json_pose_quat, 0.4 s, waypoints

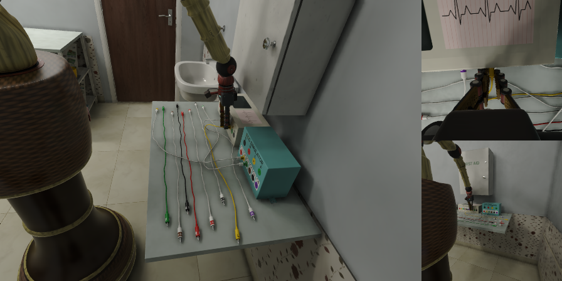R 753 -95 67, 14 -5 -99, -35 -94 0, 11. Base. Camera 207 -769 604, 46 66 -60, 86 -50 11
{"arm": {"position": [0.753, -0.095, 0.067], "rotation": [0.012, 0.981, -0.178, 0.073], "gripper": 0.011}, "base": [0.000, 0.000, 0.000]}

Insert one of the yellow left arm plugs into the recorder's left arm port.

{"arm": {"position": [0.750, -0.094, 0.066], "rotation": [0.012, 0.981, -0.177, 0.072], "gripper": 0.000}}
